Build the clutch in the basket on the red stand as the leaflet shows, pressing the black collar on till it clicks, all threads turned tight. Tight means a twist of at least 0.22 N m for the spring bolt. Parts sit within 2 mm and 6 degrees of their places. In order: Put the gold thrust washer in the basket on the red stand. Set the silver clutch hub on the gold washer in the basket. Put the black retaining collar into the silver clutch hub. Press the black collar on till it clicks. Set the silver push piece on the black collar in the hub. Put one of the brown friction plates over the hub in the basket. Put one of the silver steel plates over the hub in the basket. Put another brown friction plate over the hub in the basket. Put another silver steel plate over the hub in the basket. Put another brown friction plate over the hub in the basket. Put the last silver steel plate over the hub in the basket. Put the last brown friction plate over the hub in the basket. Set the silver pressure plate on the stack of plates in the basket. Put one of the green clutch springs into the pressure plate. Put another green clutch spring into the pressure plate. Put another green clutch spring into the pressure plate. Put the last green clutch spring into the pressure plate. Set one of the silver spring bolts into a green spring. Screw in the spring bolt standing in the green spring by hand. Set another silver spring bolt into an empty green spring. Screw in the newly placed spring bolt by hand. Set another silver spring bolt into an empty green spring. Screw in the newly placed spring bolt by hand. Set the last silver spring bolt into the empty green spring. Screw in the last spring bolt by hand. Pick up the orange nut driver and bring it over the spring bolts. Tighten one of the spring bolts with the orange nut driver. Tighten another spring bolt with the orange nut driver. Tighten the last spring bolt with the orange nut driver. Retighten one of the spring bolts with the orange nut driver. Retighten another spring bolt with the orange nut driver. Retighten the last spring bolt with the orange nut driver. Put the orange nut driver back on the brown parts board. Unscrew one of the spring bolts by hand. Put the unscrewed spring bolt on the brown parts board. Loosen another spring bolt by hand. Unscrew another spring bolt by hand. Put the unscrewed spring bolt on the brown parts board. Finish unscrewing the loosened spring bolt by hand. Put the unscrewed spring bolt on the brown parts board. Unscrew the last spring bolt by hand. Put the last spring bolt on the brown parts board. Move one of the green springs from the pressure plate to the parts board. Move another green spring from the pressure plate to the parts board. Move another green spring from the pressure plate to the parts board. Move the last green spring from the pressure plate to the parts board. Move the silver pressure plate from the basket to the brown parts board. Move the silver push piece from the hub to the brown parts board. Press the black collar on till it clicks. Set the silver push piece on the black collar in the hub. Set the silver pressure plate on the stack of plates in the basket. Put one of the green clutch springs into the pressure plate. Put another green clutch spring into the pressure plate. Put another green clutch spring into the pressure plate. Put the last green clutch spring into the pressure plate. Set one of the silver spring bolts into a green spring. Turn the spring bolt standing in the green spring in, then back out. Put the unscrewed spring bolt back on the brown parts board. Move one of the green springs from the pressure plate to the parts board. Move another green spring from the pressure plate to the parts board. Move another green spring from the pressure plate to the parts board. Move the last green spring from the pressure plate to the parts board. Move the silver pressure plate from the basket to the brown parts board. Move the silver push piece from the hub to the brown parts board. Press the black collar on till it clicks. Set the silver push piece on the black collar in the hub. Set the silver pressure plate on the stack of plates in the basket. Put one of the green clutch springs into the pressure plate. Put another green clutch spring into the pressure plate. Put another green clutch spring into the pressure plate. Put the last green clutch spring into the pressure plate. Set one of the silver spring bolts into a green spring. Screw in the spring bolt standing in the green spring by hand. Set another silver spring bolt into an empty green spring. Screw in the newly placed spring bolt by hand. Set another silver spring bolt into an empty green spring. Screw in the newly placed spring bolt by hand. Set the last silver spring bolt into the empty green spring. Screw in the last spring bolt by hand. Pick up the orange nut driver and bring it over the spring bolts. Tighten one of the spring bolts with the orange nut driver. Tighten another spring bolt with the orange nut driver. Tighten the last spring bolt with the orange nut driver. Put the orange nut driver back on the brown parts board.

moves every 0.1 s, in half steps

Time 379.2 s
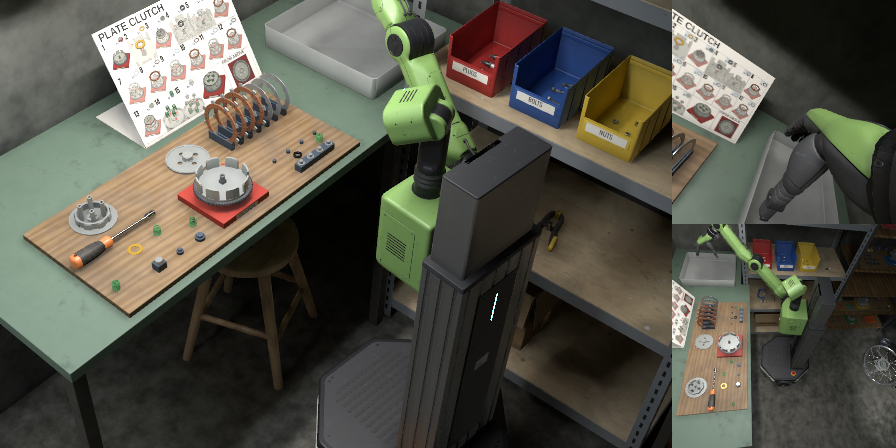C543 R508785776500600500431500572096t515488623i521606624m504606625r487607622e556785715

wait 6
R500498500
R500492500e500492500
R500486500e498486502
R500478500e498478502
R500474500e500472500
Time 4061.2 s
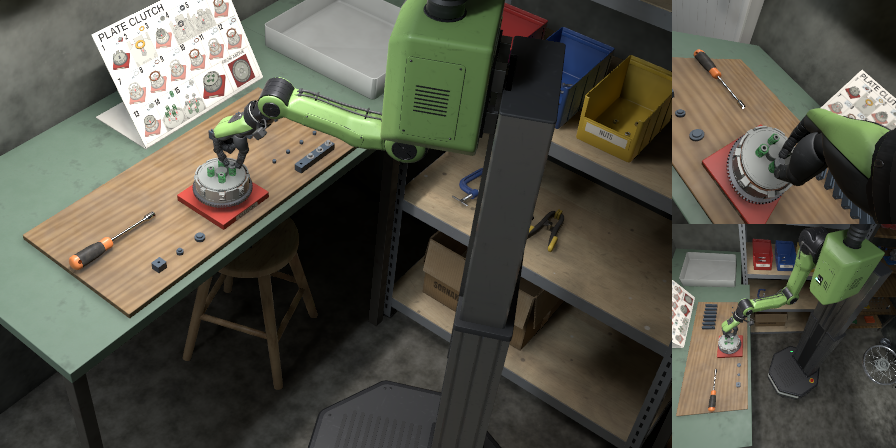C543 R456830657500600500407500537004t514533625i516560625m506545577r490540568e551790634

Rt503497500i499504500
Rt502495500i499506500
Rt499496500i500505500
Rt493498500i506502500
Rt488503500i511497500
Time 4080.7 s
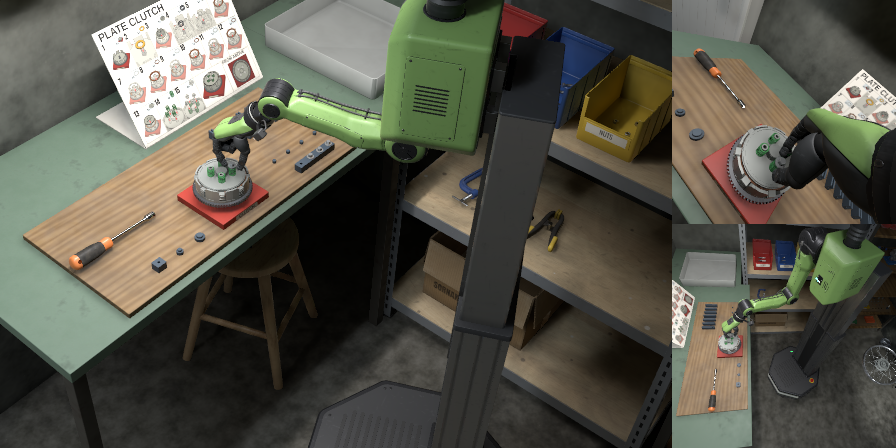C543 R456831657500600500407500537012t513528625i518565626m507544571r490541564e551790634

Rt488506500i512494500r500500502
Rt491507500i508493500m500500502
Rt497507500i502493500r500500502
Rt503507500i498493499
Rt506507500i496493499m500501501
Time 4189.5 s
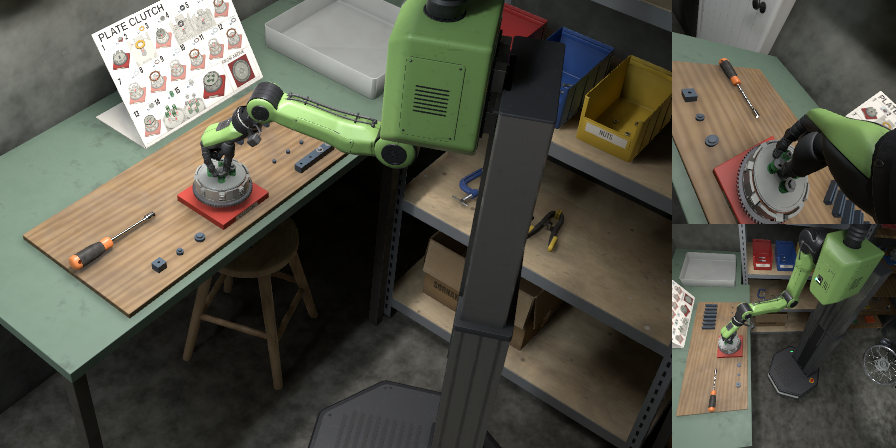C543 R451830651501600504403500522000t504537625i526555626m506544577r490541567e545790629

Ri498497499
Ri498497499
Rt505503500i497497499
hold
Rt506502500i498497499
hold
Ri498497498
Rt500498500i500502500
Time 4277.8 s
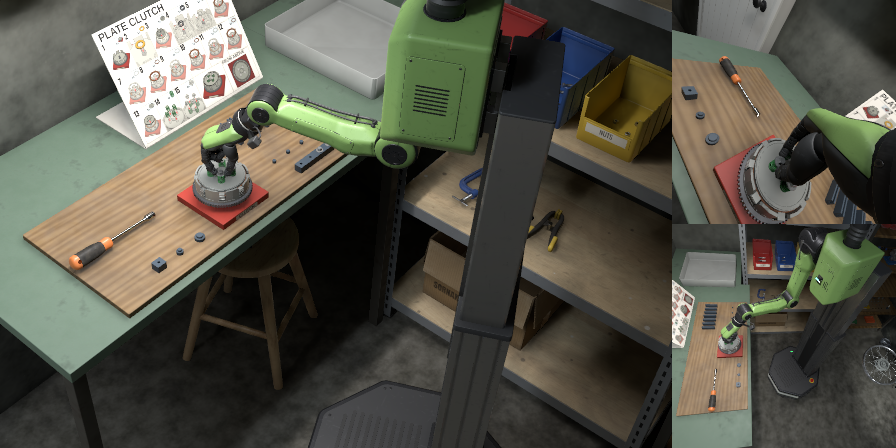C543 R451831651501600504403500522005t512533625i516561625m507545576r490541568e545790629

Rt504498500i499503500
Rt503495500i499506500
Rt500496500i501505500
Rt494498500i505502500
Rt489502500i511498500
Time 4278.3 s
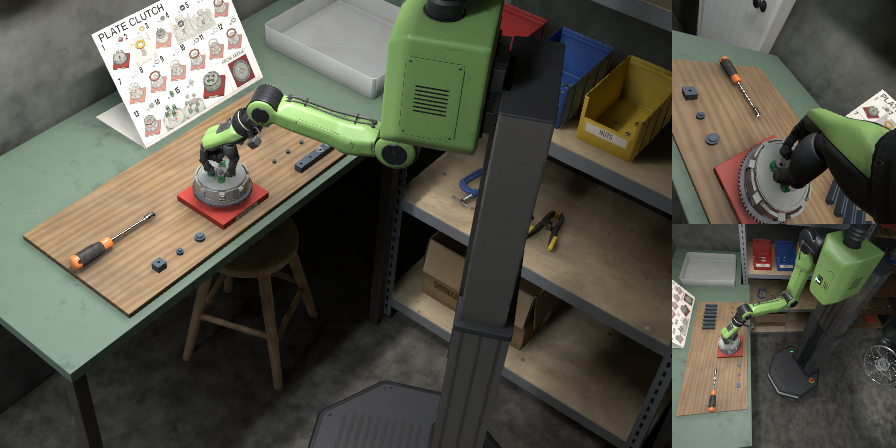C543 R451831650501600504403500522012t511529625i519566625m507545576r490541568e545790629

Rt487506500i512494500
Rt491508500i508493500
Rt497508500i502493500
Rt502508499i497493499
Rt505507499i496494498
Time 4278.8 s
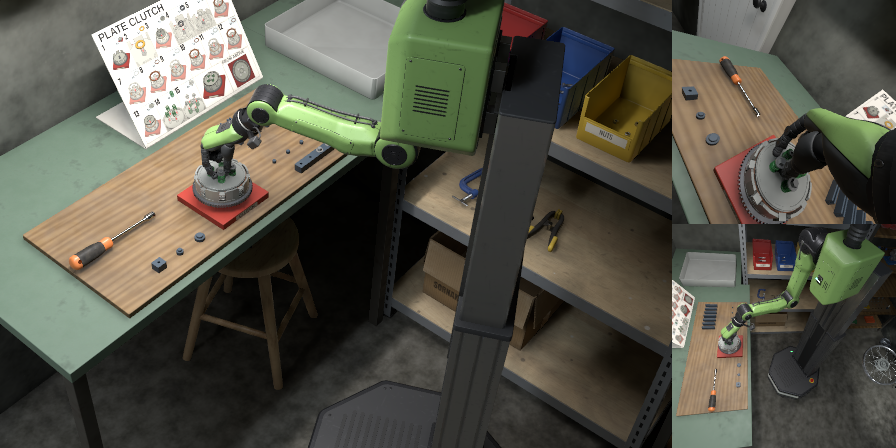C543 R451831650501600504403500522000t502538625i527557625m507545577r490541568e545790629

Rt506504500i497497499
hold
hold
Rt505502500i498497499
Ri498498499
Rt505502499i497498499
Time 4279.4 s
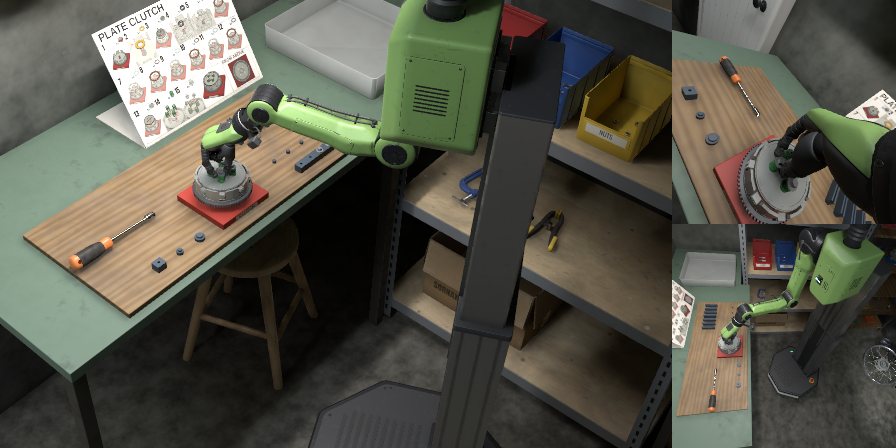C543 R451831651501600504403500522000t504537625i525558625m507545577r490541568e545790629

Rt505502499
hold
Rt505503500
Rt501499500i501502500
Rt499496500i502504500
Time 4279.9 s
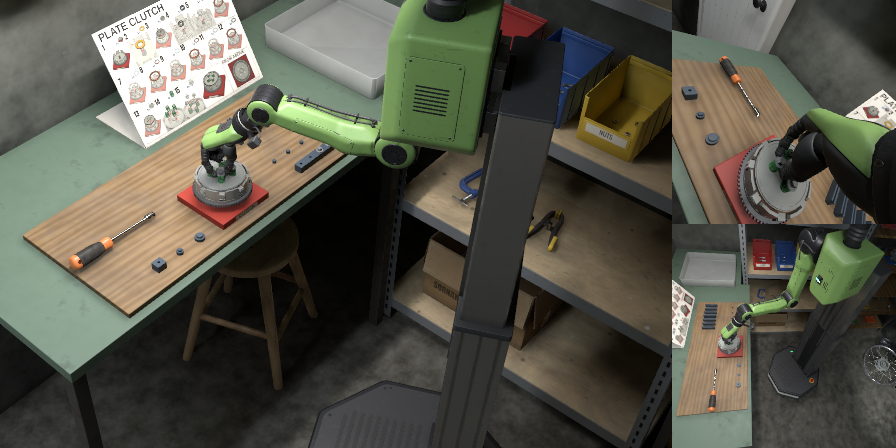C543 R451831651501600504403500522002t505535625i524560625m507545577r490541568e545790629

Rt498496500i502504500
Ri503502500
Rt497500500i504500500
Rt496503500i504498500
Ri503497500
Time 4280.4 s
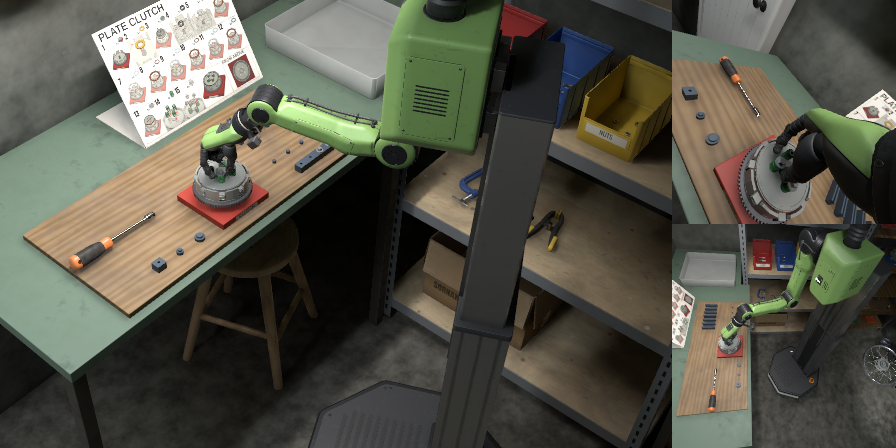C543 R451831650501600504403500522005t502533625i529562625m507545577r490541568e545790629

Rt499505500i500496500
Rt502506500i497495499
Rt504507500i495494499
Rt506505500
hold
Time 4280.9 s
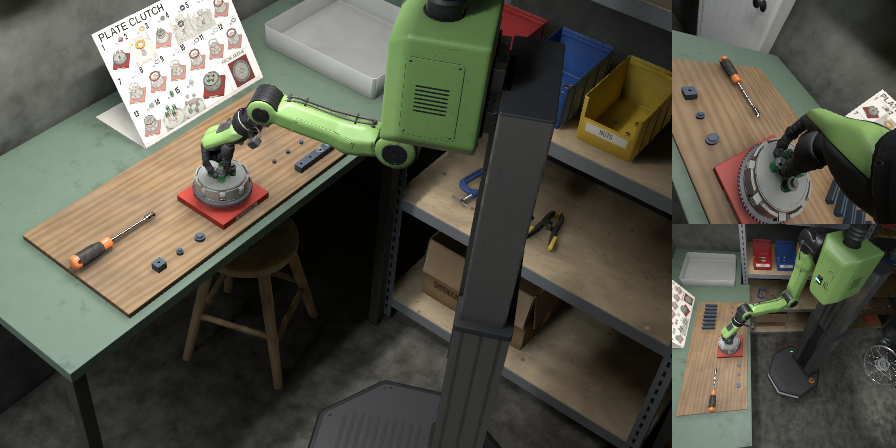C543 R451831651501600504403500522000t503538625i526557625m507545577r490541568e545790629

hold
Rt504503500
hold
hold
Ri498498499
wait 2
Rt504504499i499496499
Rt502501499i501499499
Rt498498500i503502500
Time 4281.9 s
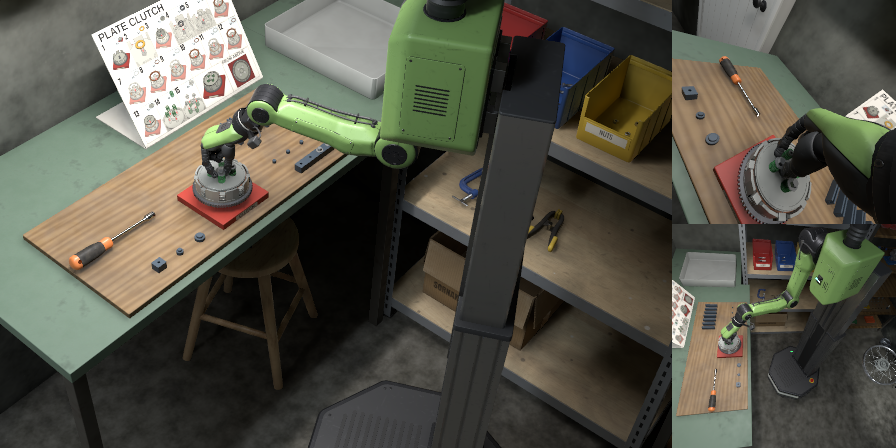C543 R451831651501600504403500522000t503538625i525558625m507545577r490541568e545790629

Rt497496500i503504500
Rt500495500i501505500
Rt505494500i496506500
Rt510494500i491506500
Rt511495500i489504500
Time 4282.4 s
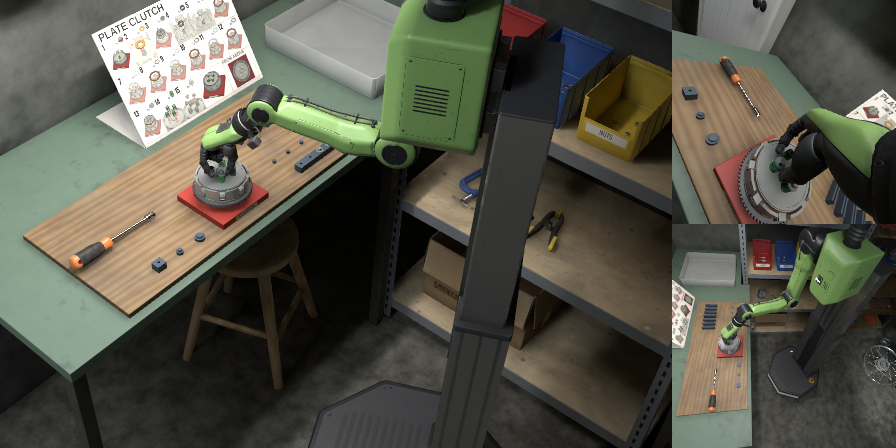C543 R451831651501600504403500522009t507531625i523565625m507545577r490541568e545790629

Rt499501500i501499500
Rt502499500i497500501m499499498r500499499
Rt504498499i497500500r500499498
Rt506502500i495502500
Rt503507500i498495500
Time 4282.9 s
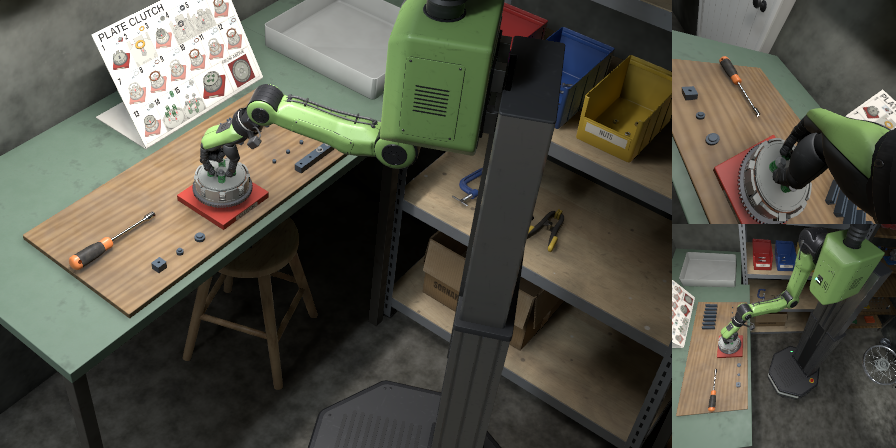C543 R451831651501600504403500522011t514529625i516567625m506544575r490540567e545790629

Rt500506500i499496500
Rt500502500i500494500
Rt500500499i500493500
Rt500505498i500497499
Rt501508498i501496498m500500497r500500498
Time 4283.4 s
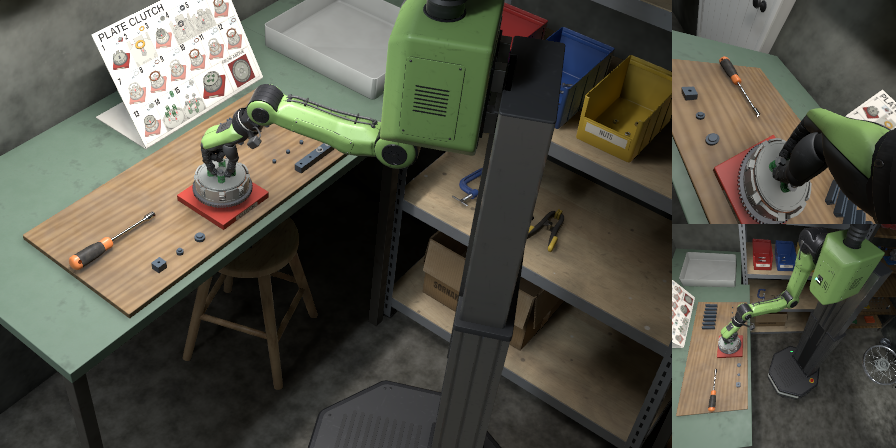C543 R451831651501600504403500522006t515531625i515561626m506544575r490540566e545790629

Rt501509498r500500497
Rt501507499m500500497r500500497
Rm500500497r500500497
Ri500495499m500500497
hold
Rr500501499
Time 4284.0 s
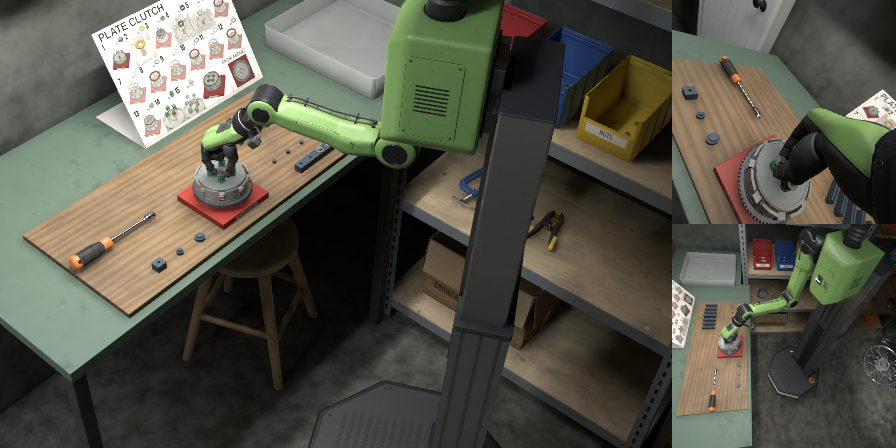C543 R451831651501600504403500522005t515533625i515562626m506544569r490541561e545790629

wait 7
Rt500503499i500497499m500500501r500500501
Rt500497500i500503500m500500502r500500502
Rt500495500i501505500m500500503r500500503
Rt496497500i505504500m500500503r500500503
Rt490500500i509500500m500500503
Rt487505500i511495500r500500502
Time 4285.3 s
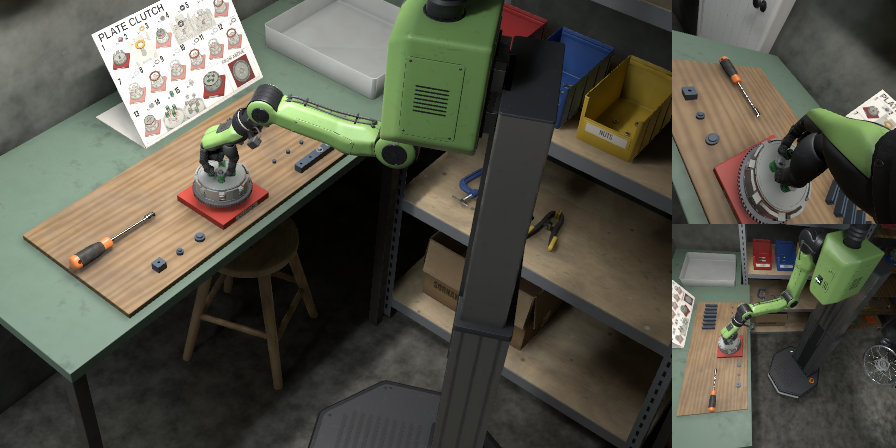C543 R451831651501600504403500522010t508529625i523566626m506544573r490541565e545790629

Rt489507500i509494500m500501502
Rt496507500i504494500r500500502
Rt502508499i499493499
Rt505508499i496493499m500500501
Rt506505500i496495499
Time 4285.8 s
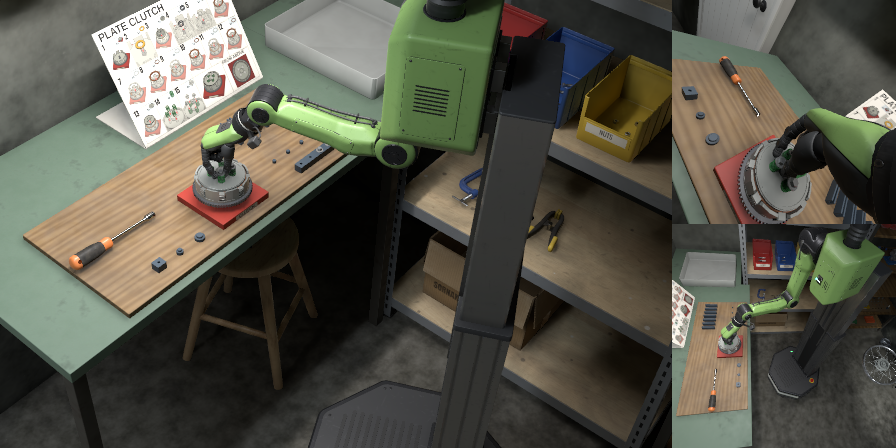C543 R451831651501600504403500522000t503538625i527557625m506545575r490541567e545790629

hold
Rt505502500i498497499m500500501r500500501
Ri498498499
Rt506502499i497498499
Ri496498499
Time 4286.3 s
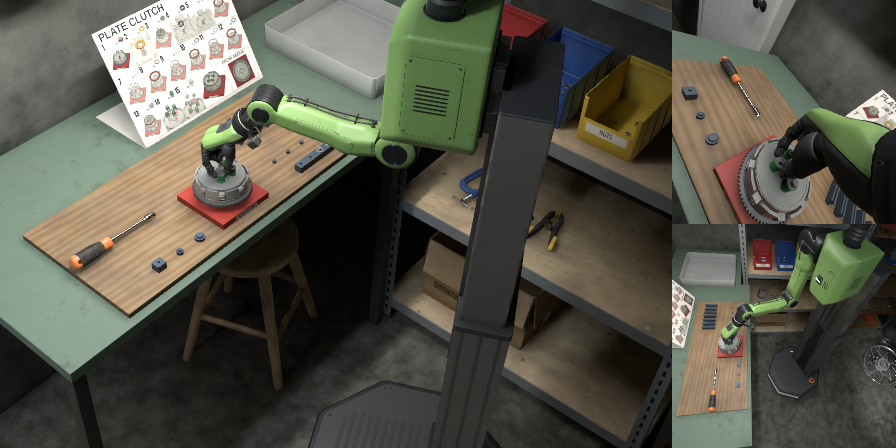C543 R451831651501600504403500522000t505536625i524559626m506545576r490541568e545790629

Rt506503499
Rt506503499i497497498
hold
Rt502499500i499501500
Rt500497500i501504500
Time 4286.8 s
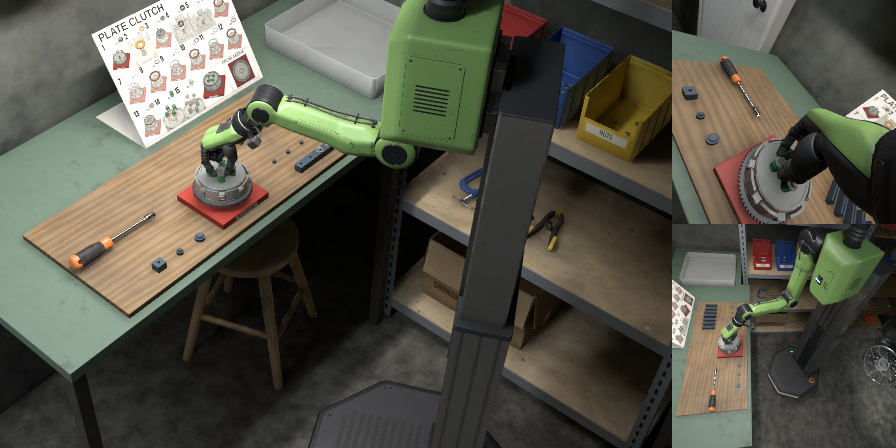C543 R451831651501600504403500522004t508534625i521561626m506545576r490541568e545790629

R500500500t499496500i502505500
Rt498497500i503503500
Rt495500500i504500500
Rt494503500i505497500
Rt494505500i505495500
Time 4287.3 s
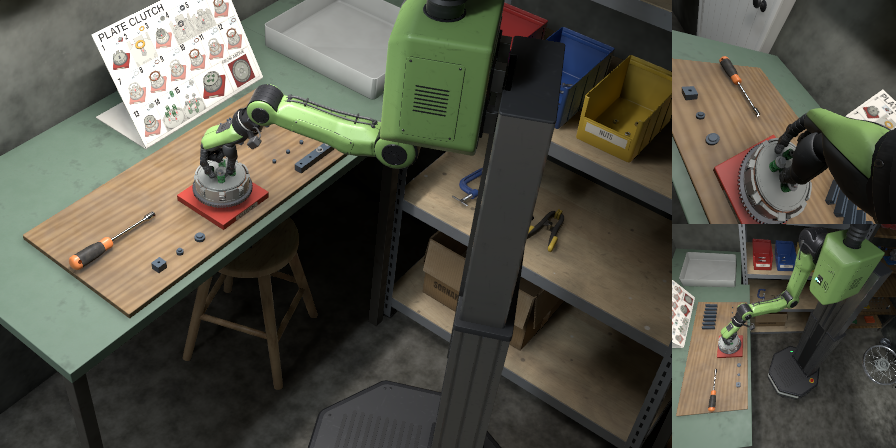C543 R451831651501600504403500522007t502532625i527563626m506545576r490541568e545790629

Rt498505500i503495500
Rt501506500i499495500
Rt504507499i496494499
Rt505507500i496494499
Rt505504500i497496499
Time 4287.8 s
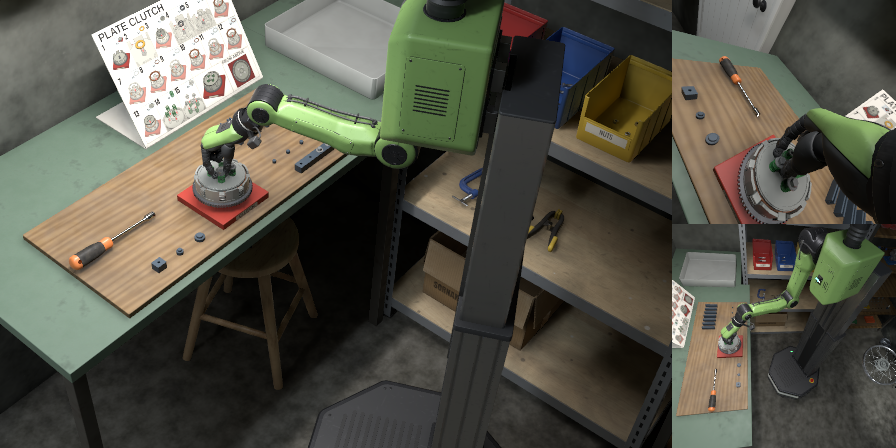C543 R451831651501600504403500522000t504538625i526557626m506545576r490541568e545790629

Ri498497499
Rt504503500
Ri498497499
Rt505503500
Ri498497499
Ri498497499
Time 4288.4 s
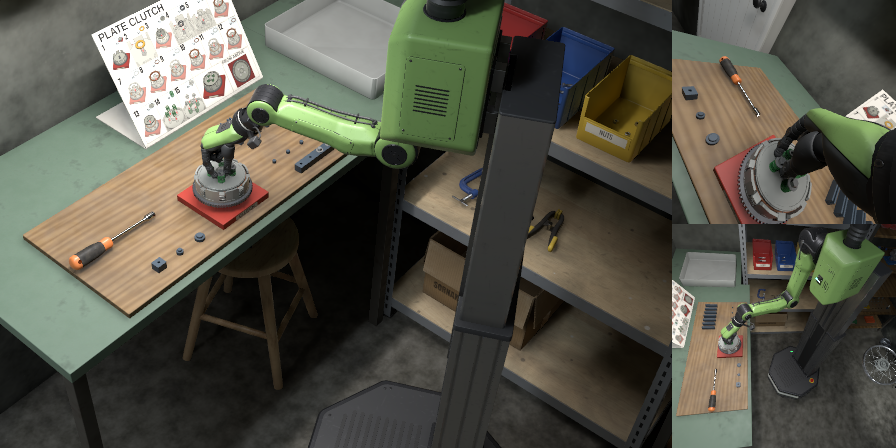C543 R451831651501600504403500522000t504537625i525558626m506545576r490541568e545790629

Rt505503499
hold
Rt499499500i501502500
Rt497497500i503504500
Ri504503500
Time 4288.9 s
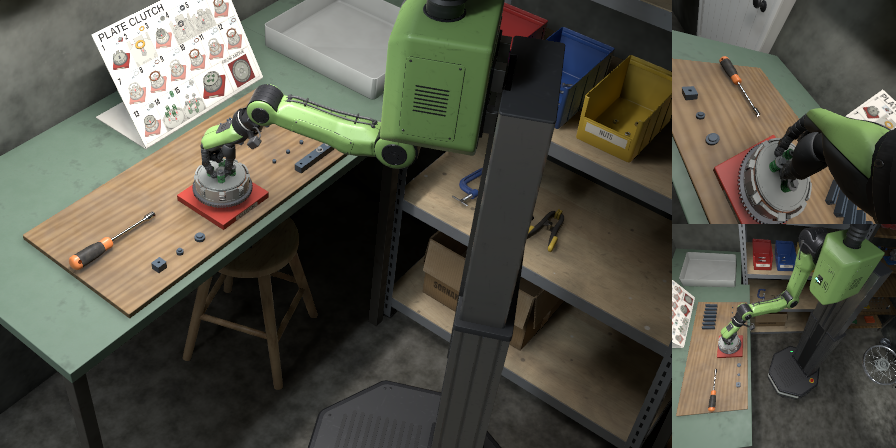C543 R451831651501600504403500522002t504535625i525560626m506545576r490541568e545790629

Rt497499500
Ri503499500
Rt498502500
Rt499503499i501497499
Rt501504499i499496499
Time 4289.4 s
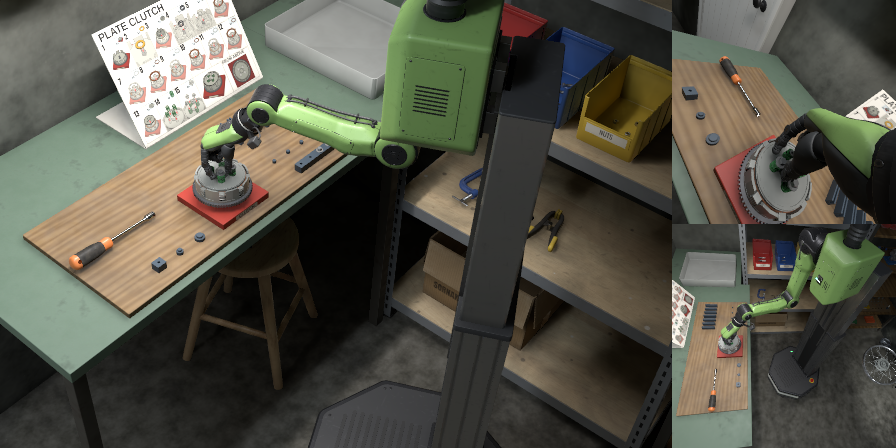C543 R451831650501600504403500523003t502535625i529560626m506545576r490541568e545790629

Rt503506499i497495499
Rt505505500i495494499
Rt505503500
Ri497497499
hold
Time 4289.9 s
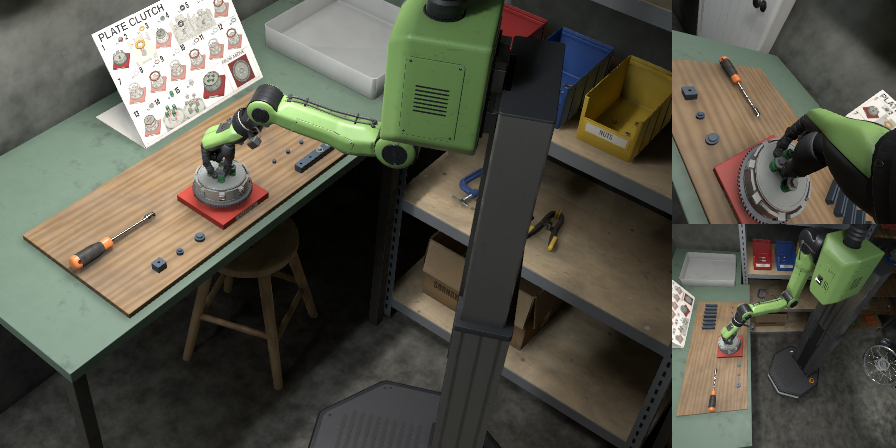C543 R451831651501600504403500522000t504538625i526557626m506545576r490541568e545790629

hold
Ri499497499
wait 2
Rt504503500
hold
Rt503504500i499496499
Rt500501500i501499500
Rt497498500i503502500
Rt497497500i503504500
Rt501495500i500506500
Rt506493500i494507500
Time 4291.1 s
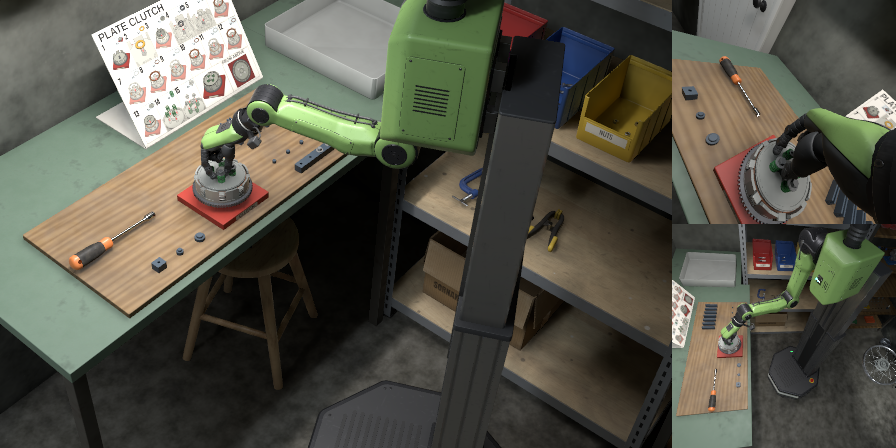C543 R451831650501600504403500522002t502535625i528561626m506545576r490541568e545790629

Rt511493500i490506500
Rt511495500i490503500
Rt499500500i500499500
Rt503498500i497500500m500499498r500499499
Rt503498499i497500500r500499498
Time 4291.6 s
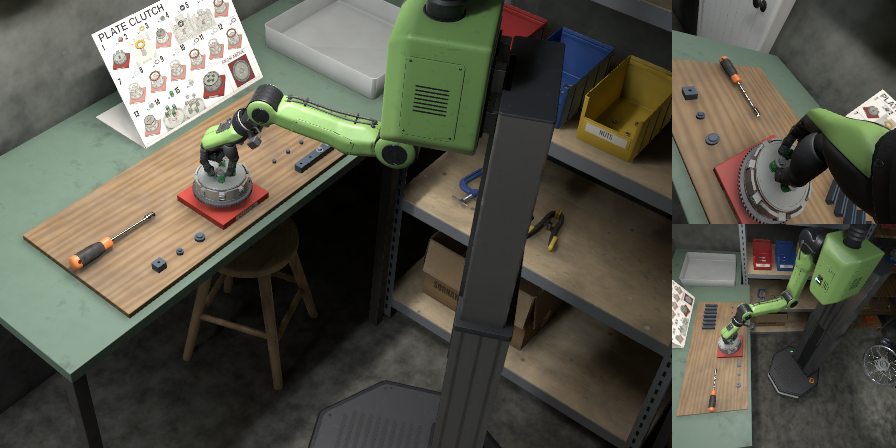C543 R451831651501600504403500522011t510529625i519566626m506544576r490541568e545790629

Rt505509499i496498500
Rt502508500i499495500
Rt500506500i500494500
Rt500499499i500493499
Rt500506498i500496499
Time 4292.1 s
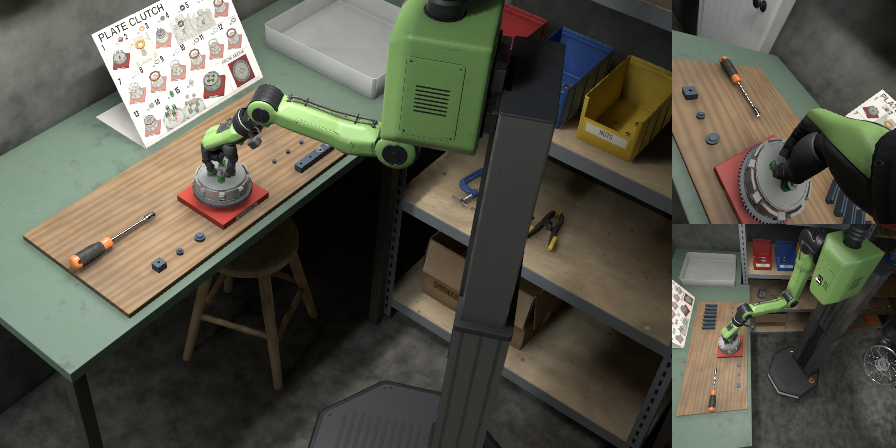C543 R451831651501600504403500522006t515532625i515563626m506544574r490540566e545790629

Rt501508498i501495498m500500497r500500498
Rt501509498r500500497
Rm500500497r500500497
Rt500507498m500500497r500500497
Rm500500497r500501498
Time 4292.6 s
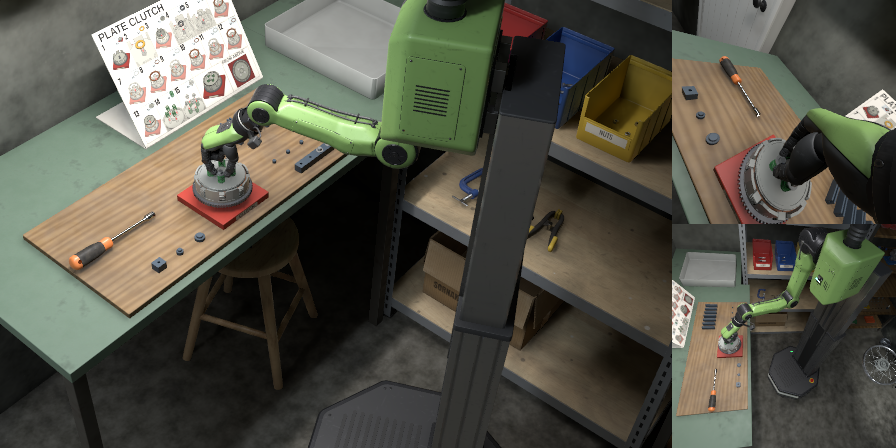C543 R451831651501600504403500522005t515533625i516562625m506544570r490540562e545790629

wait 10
Rt500501499i500499499m500500501r500500501
Rt500496500i500504500m500500503r500500502
Rt498496500i501505500r500500503
Rt494498500i506503500m500500503r500500503
Rt489502500i510498500m500500502
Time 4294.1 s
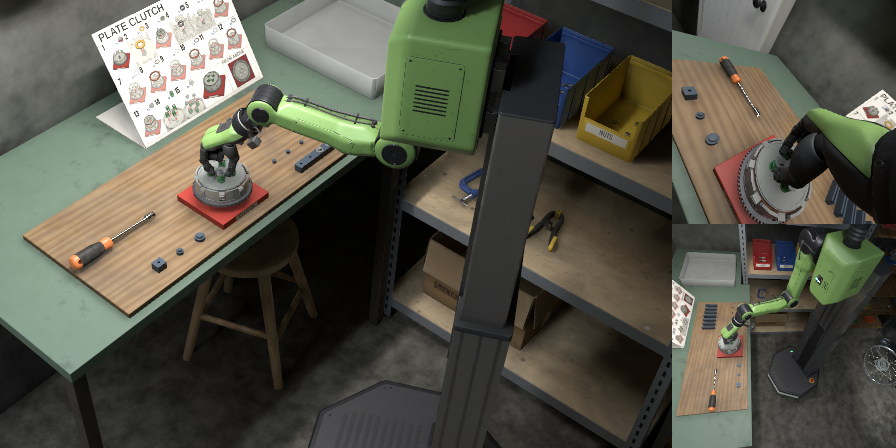C543 R451831651501600504403500522010t511529625i520566625m506544572r490541565e545790629

Rt488506500i512494500m500501502r500500502
Rt492507500i508493500m500501502
Rt498507500i502494500r500500502
Rt503507499i497494499
Rt505507499i495493499m500500501
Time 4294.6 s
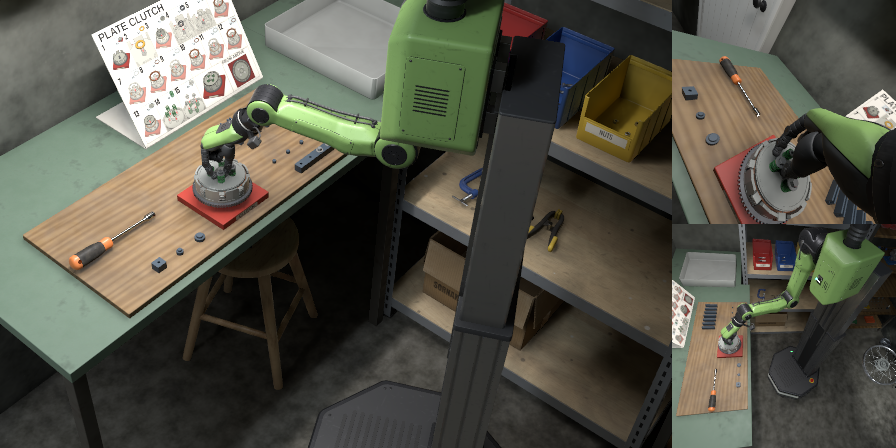C543 R451831651501600504403500522000t503538625i527557625m506545575r490541567e545790629

Rt506504500i497496499
Ri498497499
Rt505503500i498497499m500500501r500500501
Rt505503500i497498499
Rt506502499i497498499
Ri497498499
Rt507502499i497497499
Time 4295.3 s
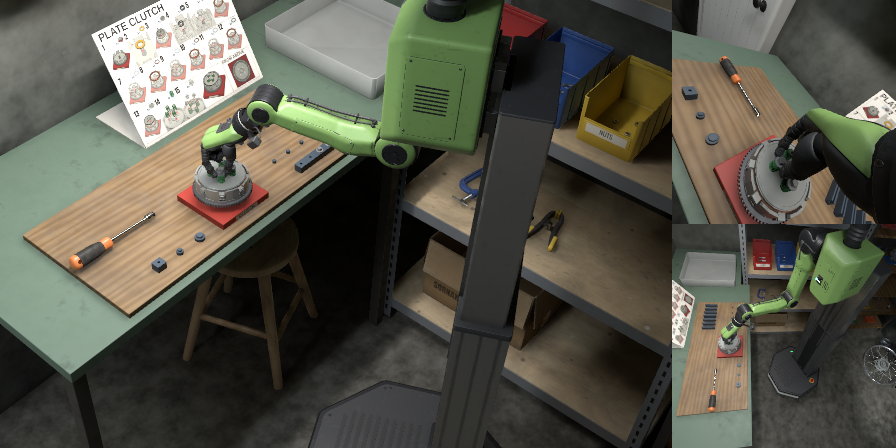C543 R451831651501600504403500522001t506536625i524559626m506545576r490541568e545790629

hold
Ri498497498
Rt501499500i499502500
Rt500496500i501505500
Rt499496500
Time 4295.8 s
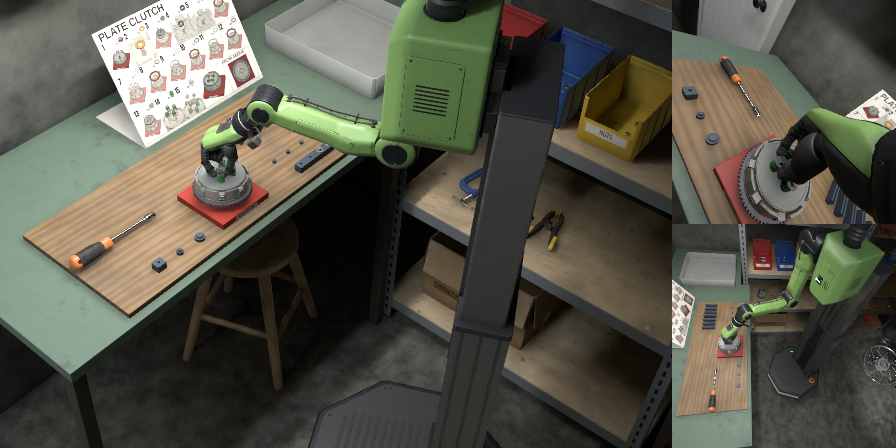C543 R451831651501600504403500522005t508533625i522562626m506545576r490541568e545790629

Rt497498500i503502500
Rt495501500i505499500
Rt494504500i506496500
Rt495505500i505496500
Rt499505500i502495500
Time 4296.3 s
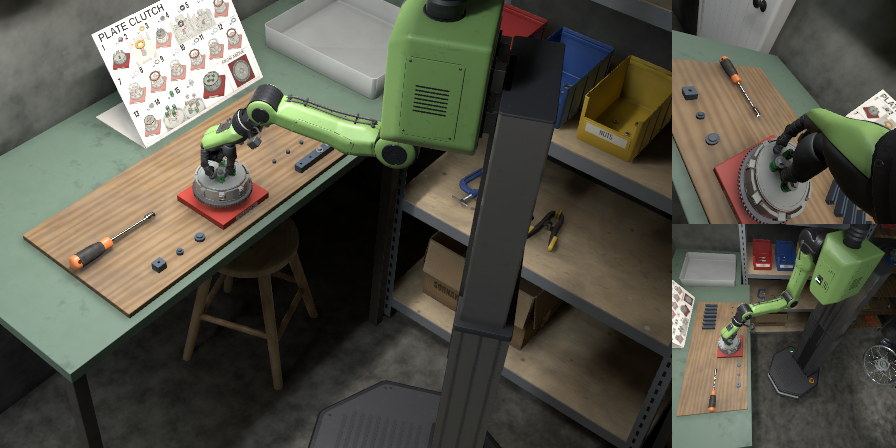C543 R451831650501600504403500522004t502534625i529561626m506545576r490541568e545790629

Rt502506499i498494499
Rt504507499i495493498
Rt506505500i496495499
Rt505503500
Ri498497499
hold
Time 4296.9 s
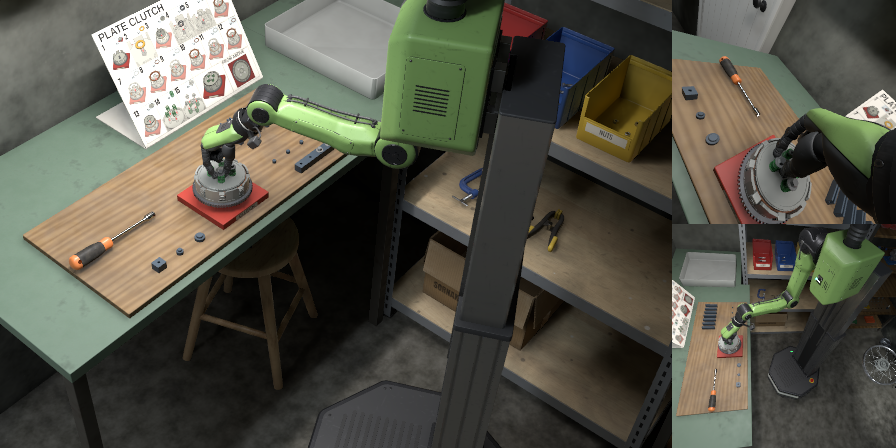C543 R451831651501600504403500522000t504538625i526557626m506545576r490541568e545790629

hold
Rt505503500i498497499
hold
hold
Ri498497499
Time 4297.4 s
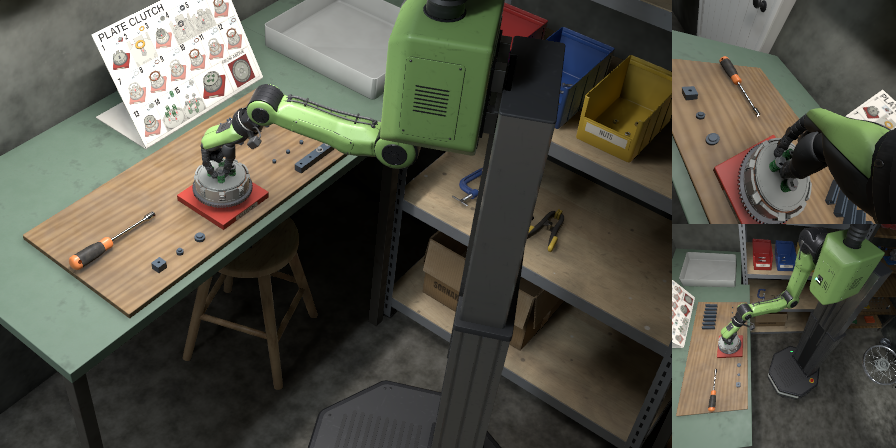C543 R451831650501600504403500522000t505537625i525558626m506545576r490541568e545790629

Rt501500500i500501500
Rt499498500i502502500
Rt498497500i504503500
Rt498498500
Rt497499500
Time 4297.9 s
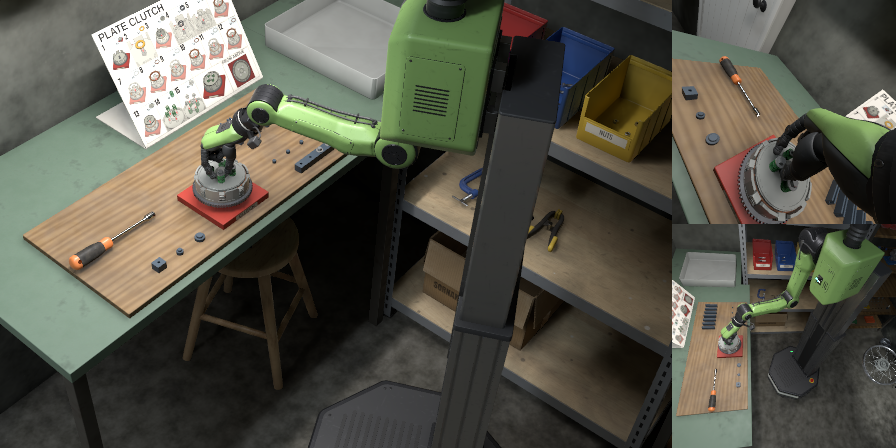C543 R451831651501600504403500522003t503535625i528561626m506545576r490541568e545790629

Rt498501500i502499500
Rt498501500
Rt499502499i500497499
Rt501504499i498496499
Rt504506499i496494499
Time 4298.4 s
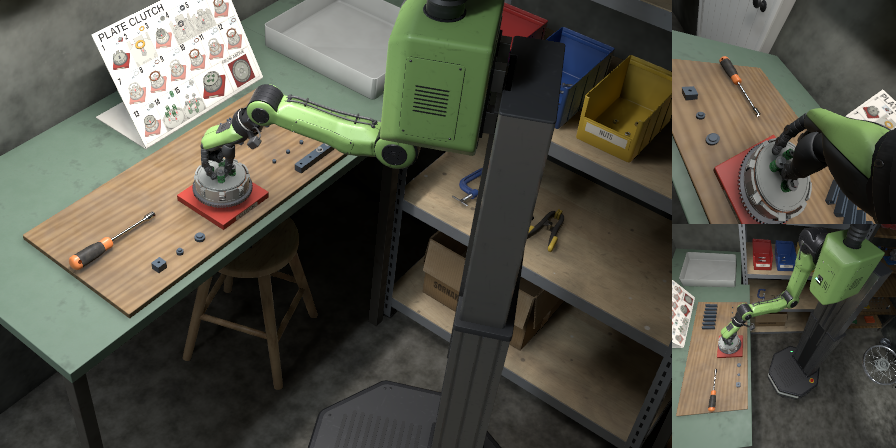C543 R451831650501600504403500523000t502537625i529559625m506545576r490541568e545790629

Rt505506500i495494499
Rt505503500i497497499
Ri498497499
hold
hold
Rt504503500
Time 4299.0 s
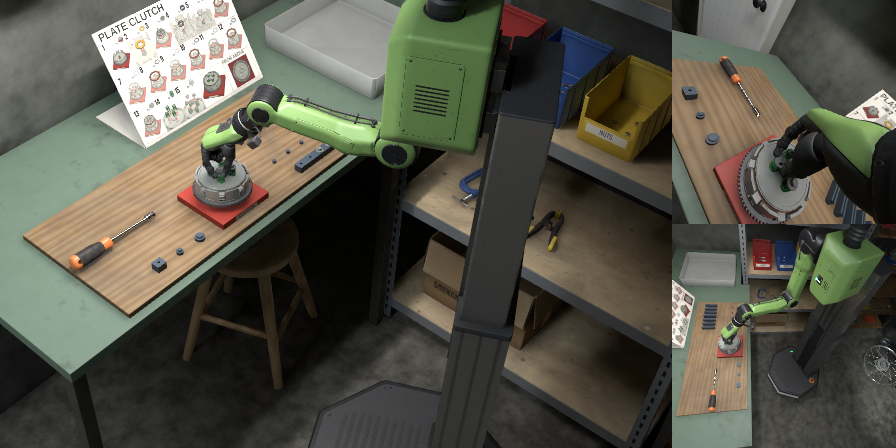C543 R451831651501600504403500522000t504538625i526557625m506545576r490541568e545790629

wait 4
Rt502503499i499497499
Rt499500500i501501500
Rt497497500i504503500
Rt498496500i502504500
Rt502494500i498506500
Rt508493500i492506500
Rt511494500i489505500
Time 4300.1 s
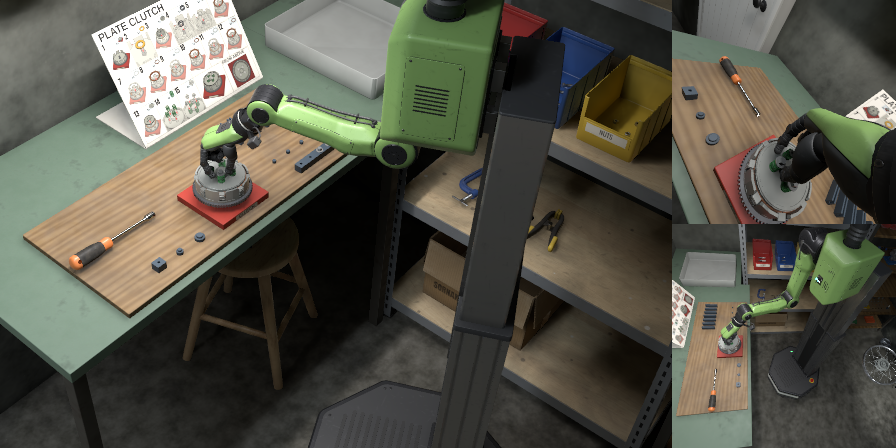C543 R451831651501600504403500522007t505532625i525564625m506545576r490541568e545790629

Rt499500500i501500500
Rt501500500i499500500m500500499
Rt505498500i496500500m500499498r500499498
hold
Rt505508500i495498500
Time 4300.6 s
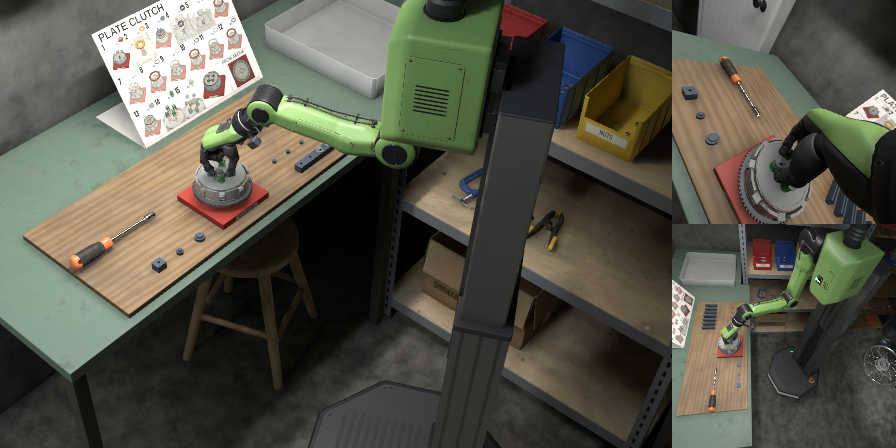C543 R451831651501600504403500522011t514529625i517566626m506544574r490540567e545790629

Rt501507500i498496500
Rt500507500i499495500
Rt500501499i500494500
Rt500506498i500497499
Rt501508497i501495498m500500498r500501498
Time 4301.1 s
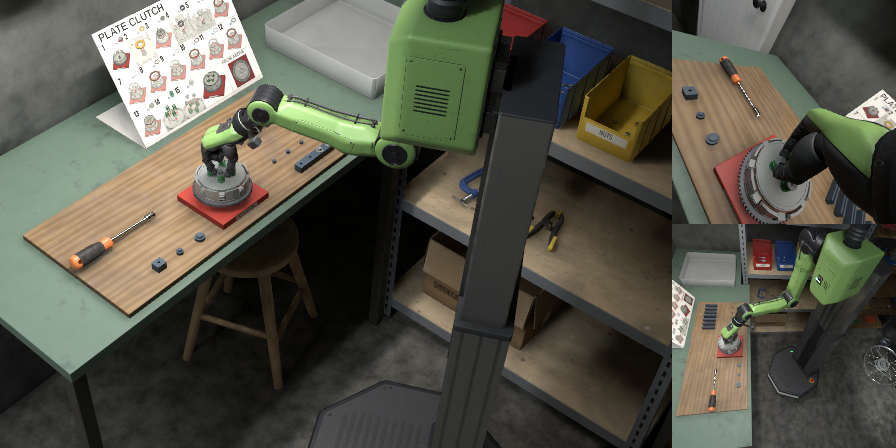C543 R451831651501600504403500522005t515532625i515562626m506544574r490540566e545790629

Rt501509498i501496498m500500497r500500497
Rt501508498m500500497r500500497
Rm500500497r500500497
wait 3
Rm500500498r500501499
hold
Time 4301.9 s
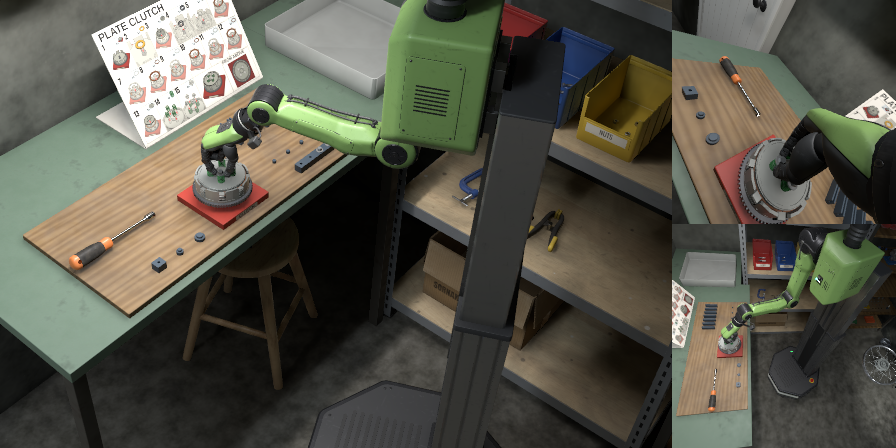C543 R451831651501600504403500522005t515534625i516563625m507544569r490541561e545790629

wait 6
Rt500503499i500498499m500500501r500500501
Rt500496500i500504500m500500502r500500502
Rt499495500i501505500m500500503r500500503
Rt495497500i505503500m500500503r500500503
Rt490501500i509499500m500500503
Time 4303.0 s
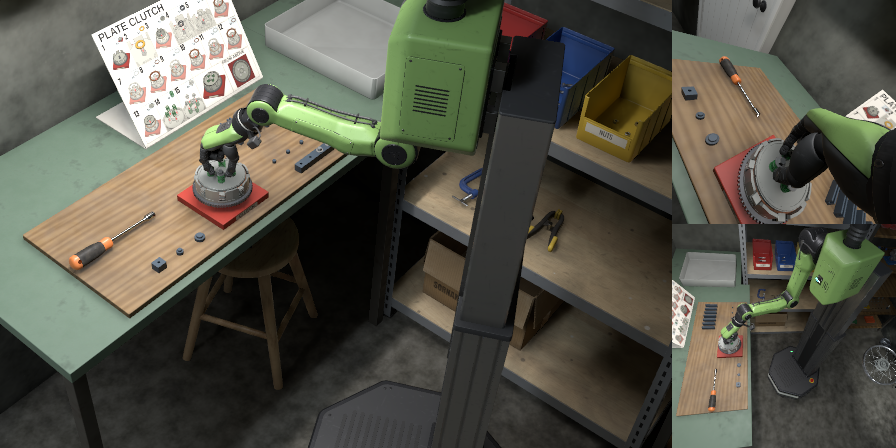C543 R451831651501600504403500522011t512529625i519567625m507544571r490541564e545790629

Rt488506500i512495500r500500502
Rt491508500i509493500m500500502
Rt497507500i504494500
Rt502507499i498493499r500500501
Rt504507499i495493499m500501501
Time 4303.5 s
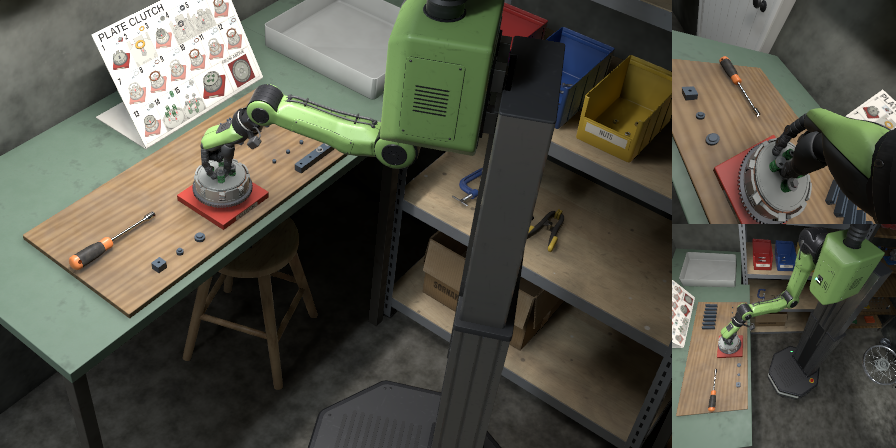C543 R451831650501600504403500522000t503538625i528557625m507544574r490541566e545790629

Rt506505500i496496499r500500501
Rt505503500
Rt505503500i498498499r500500501
Rt505503499i497498499m500500501
Rt506503499
Rt506502499i497498499
